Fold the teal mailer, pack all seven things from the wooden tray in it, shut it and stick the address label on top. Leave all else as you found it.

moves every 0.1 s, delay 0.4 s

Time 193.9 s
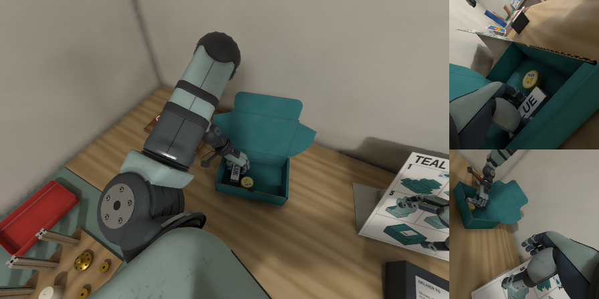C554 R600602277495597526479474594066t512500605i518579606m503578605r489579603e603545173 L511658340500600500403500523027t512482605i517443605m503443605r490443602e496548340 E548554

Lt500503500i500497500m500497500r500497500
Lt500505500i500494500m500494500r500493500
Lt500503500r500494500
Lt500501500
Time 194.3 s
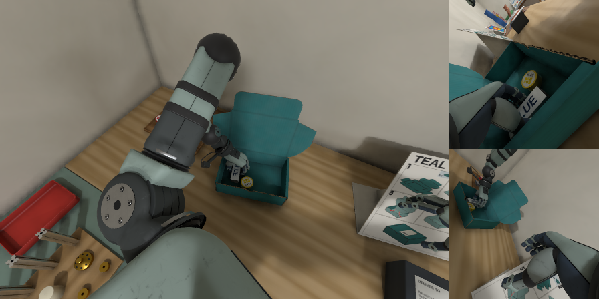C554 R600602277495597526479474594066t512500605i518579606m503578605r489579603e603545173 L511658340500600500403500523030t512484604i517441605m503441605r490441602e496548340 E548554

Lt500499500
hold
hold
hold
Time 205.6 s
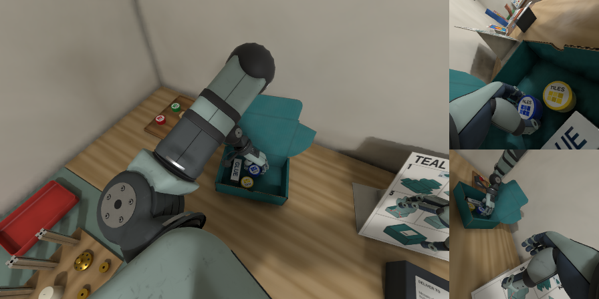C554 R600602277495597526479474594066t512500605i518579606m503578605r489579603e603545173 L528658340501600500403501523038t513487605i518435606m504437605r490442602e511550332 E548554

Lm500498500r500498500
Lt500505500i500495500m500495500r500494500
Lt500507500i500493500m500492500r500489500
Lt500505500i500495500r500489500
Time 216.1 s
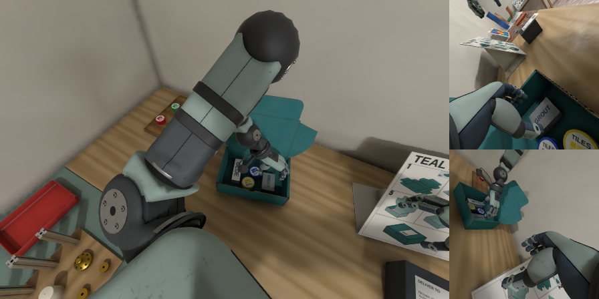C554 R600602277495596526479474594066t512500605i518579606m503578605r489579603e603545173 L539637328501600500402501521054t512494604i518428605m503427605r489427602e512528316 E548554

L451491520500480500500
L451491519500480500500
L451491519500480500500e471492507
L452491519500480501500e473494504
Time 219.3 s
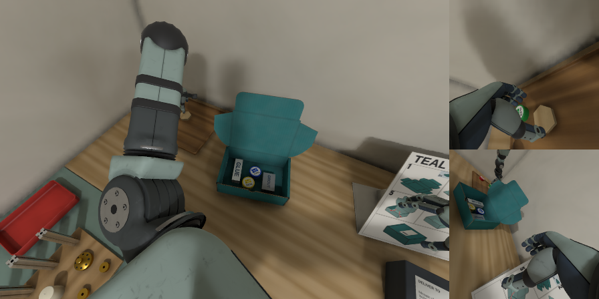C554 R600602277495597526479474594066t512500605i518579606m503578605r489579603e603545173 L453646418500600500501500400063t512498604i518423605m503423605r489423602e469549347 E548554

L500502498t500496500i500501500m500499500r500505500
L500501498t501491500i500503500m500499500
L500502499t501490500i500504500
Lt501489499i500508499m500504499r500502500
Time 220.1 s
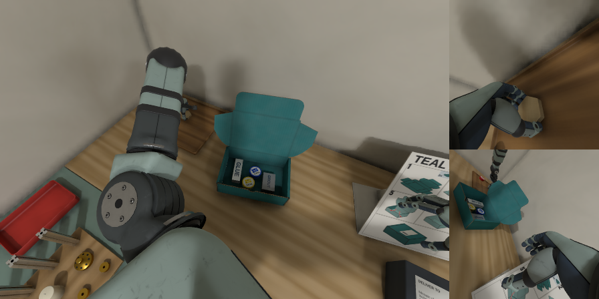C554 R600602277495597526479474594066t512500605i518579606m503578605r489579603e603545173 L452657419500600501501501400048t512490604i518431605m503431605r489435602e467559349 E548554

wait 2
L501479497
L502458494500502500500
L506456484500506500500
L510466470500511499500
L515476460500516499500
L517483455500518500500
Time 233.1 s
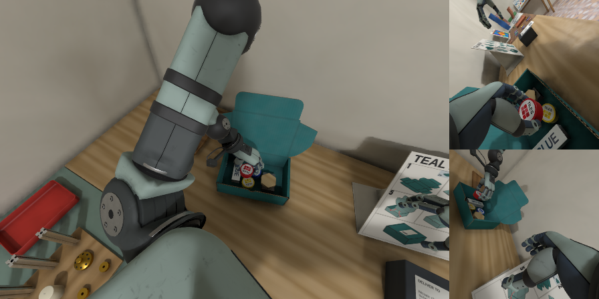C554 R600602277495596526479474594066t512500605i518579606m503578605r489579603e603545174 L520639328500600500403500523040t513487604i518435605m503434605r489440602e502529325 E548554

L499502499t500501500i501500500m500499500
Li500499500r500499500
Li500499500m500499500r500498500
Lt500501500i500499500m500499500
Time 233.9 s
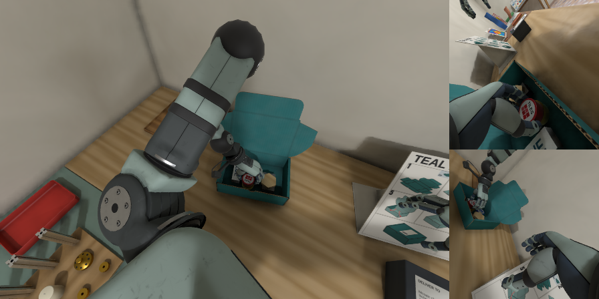C554 R600601277495597526479474594066t512500605i518579606m503578605r489579603e603545173 L521650327501600500403501523045t512489604i518432606m503432605r489438603e505540331 E548554

hold
hold
hold
hold
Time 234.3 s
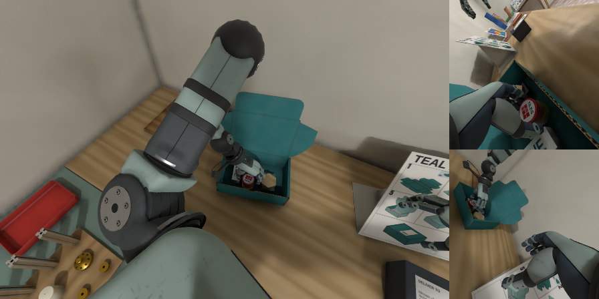C554 R600601277495597526479474594066t512500605i518579606m503578605r489579603e603545173 L521650327501600500403501523055t512494605i518427606m503428605r489428603e505540331 E548554

L498500500
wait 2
L499499500
hold
L499496500
L499478500
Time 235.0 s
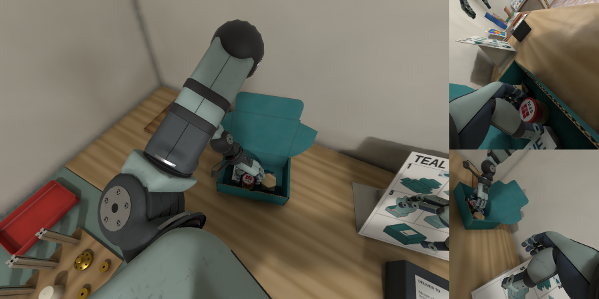C554 R600601277495597526479474594066t512500605i518579606m503578605r489579603e603545173 L521650328501600500403501523055t512494605i518427606m503428605r489427603e504540331 E548554

L498459500
L492457503500497500500
L483467507500493500500
L471483516500487500500
L460497523499481500500e472498515
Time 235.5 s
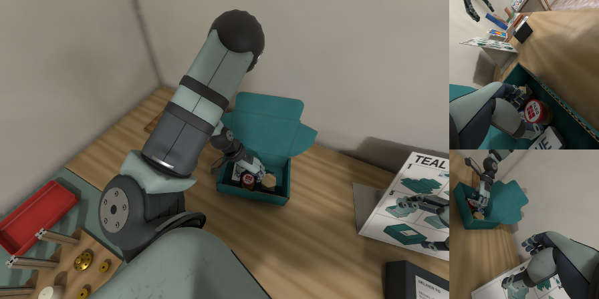C554 R600601277495597526479474594066t512500605i518579606m503578605r489579603e603545173 L520641328501600500403501523055t512494605i518427606m503428605r489427603e502531326 E548554

L455503526499479500500e469504520
L454503526500479500500e466505518
L455503524501479500500e467505515
L455503523500479500500
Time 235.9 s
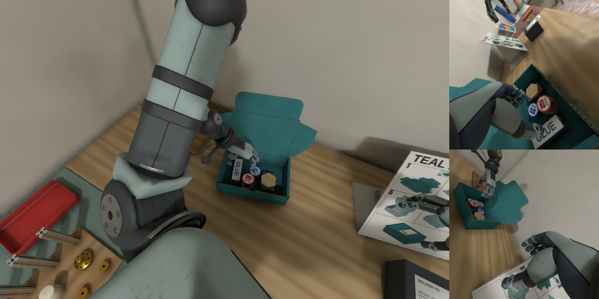C554 R600601277495596526479474594066t512500605i518579606m503578605r489579603e603545174 L509632335501600500400501504055t512494605i518427606m503428605r489427603e492523326 E548554

L454502524500479500500
L455502525500479501500
L457503527500478501500
L459503529500478501500t500501500i500498500m500498500r500498500
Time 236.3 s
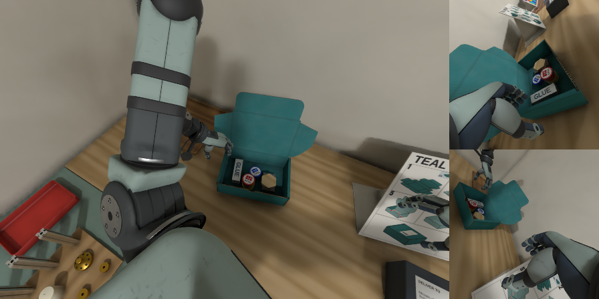C554 R600602277495597526479474594066t512500605i518579606m503578605r489579603e603545173 L489634345501600500404501471055t512494605i518427606m503428605r489427603e476526333 E548554

L463503531501479500500
L467503534501479500500
L471503537500479501500
L475502540500479501500
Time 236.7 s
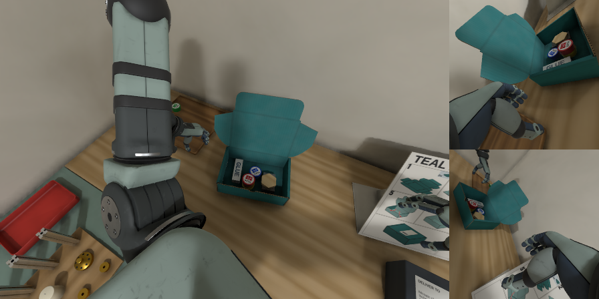C554 R601602277495597526479474594066t512500605i518579606m503578605r489579603e603545173 L470635357501600500419500442055t512495605i518427606m503427605r489427603e465528335 E548554

L479502543500478500500
L483502545500479500500
L485503547501479501500
L486503549501478501500
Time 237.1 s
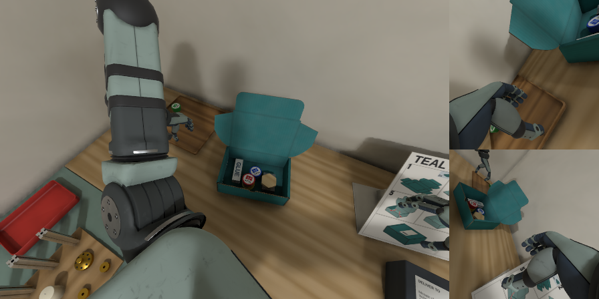C554 R601602277495597526479474594066t512500605i518579606m503578605r489579603e604545173 L457637374500600500441500419057t512495605i518426606m503426605r489426603e461531337 E548554

L486502549500478500500
L486502549500478500500
L486502549500479501500
L487502548500479501500
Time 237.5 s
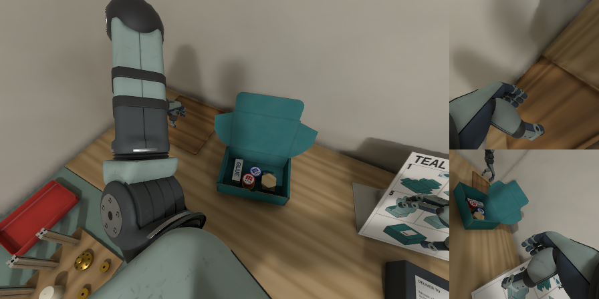C554 R601602277495597526479474594066t512500605i518579606m503578605r489579603e603545173 L449638398500600500474500403057t512495605i518426606m503426605r489426603e462536340 E548554

L487502548501478501500
L487502545501480501500
L491501528500488500500
L497500508500495500500
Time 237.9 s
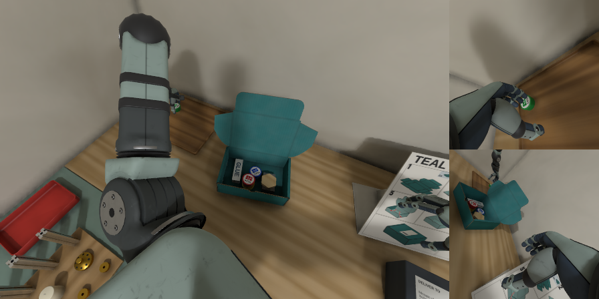C554 R600602277495597526479474594066t512500605i518579606m503578605r489579603e603545173 L443639420500600500506500400057t512495605i518426606m503426605r489426603e462544345 E548554

L500499498
hold
hold
hold
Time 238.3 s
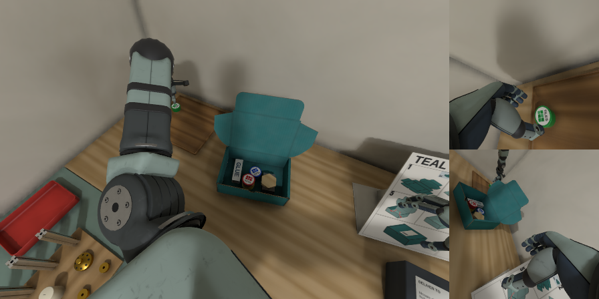C554 R600602277495597526479474594066t512500605i518579606m503578605r489579603e604545173 L440640430500600500522500402057t512495605i518426606m503426605r489426603e461554347 E548554

hold
L501499498
hold
hold
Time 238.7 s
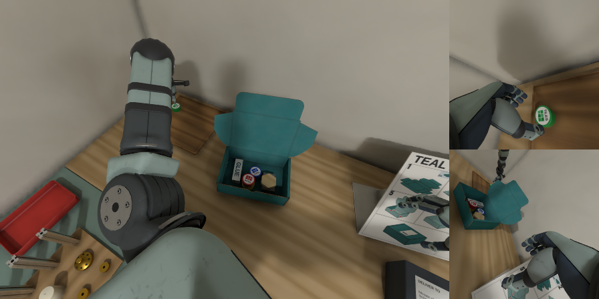C554 R600602277495597526479474594066t512500605i518579606m503578605r489579603e603545173 L440640430500600500522501402057t512495605i518426606m503426605r489426603e461554348 E548554

hold
L497519502
L494537505t500498500m500502500r500501500
L494536504t500495500i500504500m500505500r500505500
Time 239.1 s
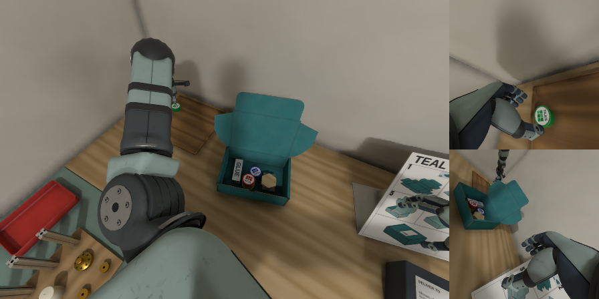C554 R600602277495597526479474594066t512500605i518579606m503578605r489579603e603545173 L440640430500600500522500402057t512495605i518426606m503426605r489426603e461553348 E548554

L497524501t500492500i500507500m500508500r500508500
L500511498t500490500i500510500m500510500r500510500
L501503497t500502500i500511500m500505500r500505500
L501500498i500502500m500501500r500505500
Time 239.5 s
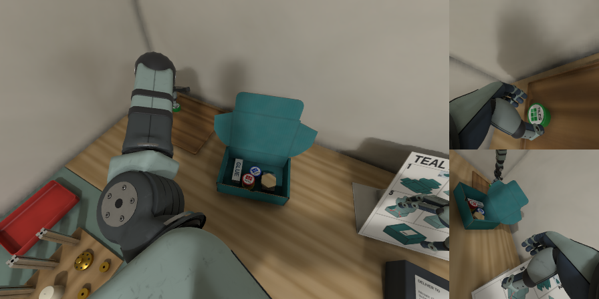C554 R600602277495597526479474594066t512500605i518579606m503578605r489579603e603545173 L439652431500600500522500402054t512493605i518426606m503428605r489427603e459565349 E548554

Lt501494499m500501499r500504500
L499501499t501487499i500503499m500502499
Lt501483498i499507499m500504499
Lt500487498i499508498m500505499
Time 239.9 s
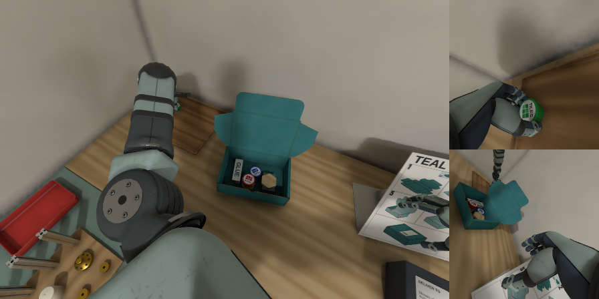C554 R600602277495597526479474594066t512500605i518579606m503578605r489579603e603545173 L439655431500600500522500402045t512492605i518435606m503435606r489437603e459568350 E548554

Lt500487498i499510498m500507499r500502500
Lt500492499i500507499m501506499
hold
Lt500491499m501504499
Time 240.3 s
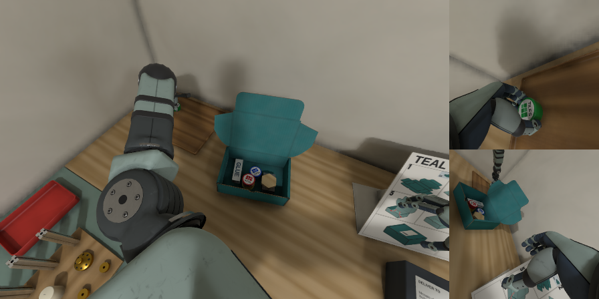C554 R600602277495597526479474594066t512500605i518579606m503578605r489579603e603545173 L439656431500600500522500402039t513486604i517435605m503435605r489439603e459568350 E548554

Lt500490499m500504499
hold
hold
hold
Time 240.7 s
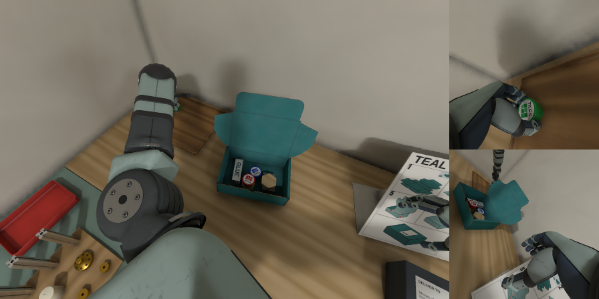C554 R600602277495597526479474594066t512500605i518579606m503578605r489579603e603545173 L439656431500600500522500402039t512488604i518436605m503436605r489441603e459568350 E548554

L500498499
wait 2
L500498498
hold
L501487498
L501466497500501500500
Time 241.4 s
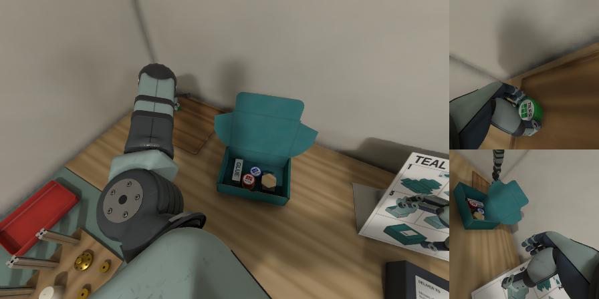C554 R600602277495597526479474594066t512500605i518579606m503578605r489579603e603545173 L439656431500600500522500402039t512488604i518436605m503436605r489441603e459568350 E548554

L503457490500504500500
L505463477500508500500
L505473465500512500500t501488498
L506481456500516500500i500507499m500505499
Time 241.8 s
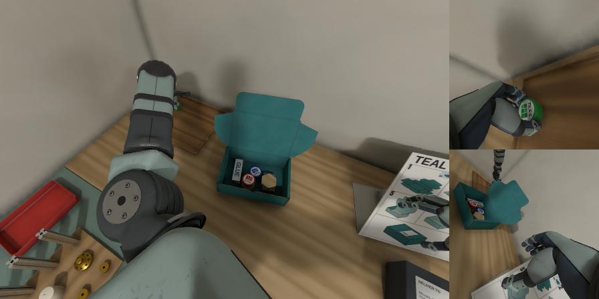C554 R600602277495597525479474594066t512500605i518579606m503578605r489579603e603545173 L439649431500600500521500402039t512488604i518436605m503436605r489441603e460562349 E548554

L508486451500518500500t501486498i500508499
L508487450500519499500
L508487451500519499500i499508499
L508487451500519500500m501506499
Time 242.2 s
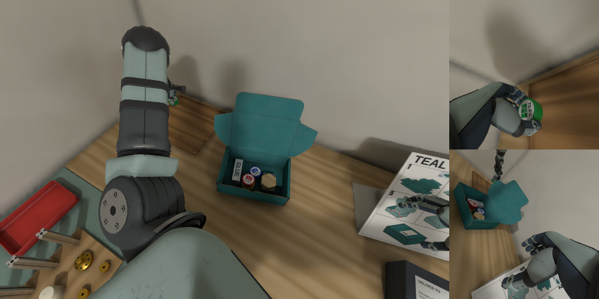C554 R600602277495597526479474594066t512500605i518579606m503578605r489579603e603545173 L441637418500600501504501400039t513487604i518436605m503436605r489441603e461543344 E548554

L509488451499518500500
L509488451499518500500
L508487451500519499500
L509488451500519499500
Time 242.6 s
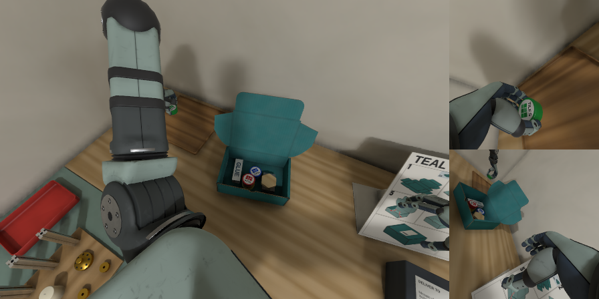C554 R601602277495597526479474594066t512500605i518579606m503578605r489579603e603545173 L445631394500600501473501404039t513487604i518436605m503436605r489441603e461532337 E548554

L511489454499519500500
L515491458499519500500
L520493462499519500500
L525495466499519500500
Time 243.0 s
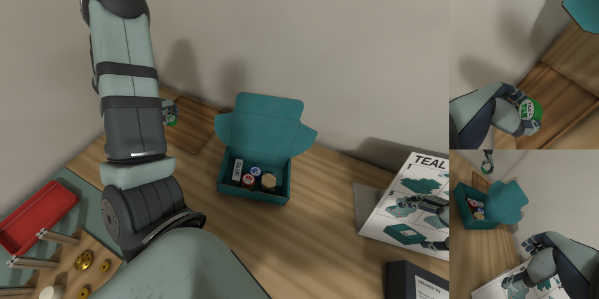C554 R601602277495597526479474594066t512500605i518579606m503578605r489579603e603545173 L448626375500600502451502413039t513487604i518436605m504436605r489441603e459524332 E548554

L529497471500519500500e515497498
L534500477500519499500
L539502481499519499500
L543504485499518500500
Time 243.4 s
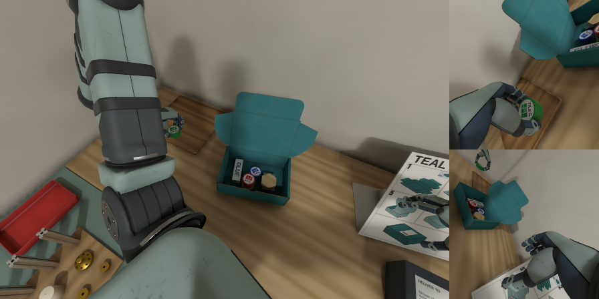C554 R601602277495597526479474594066t512500605i518579606m503578605r489579603e604545174 L457623358500600501428500430039t513487604i518436605m504436605r489441603e462520328 E548554

L545505488500518500500
L546506490500518500500
L546506490500518500500
L546505490500518499500
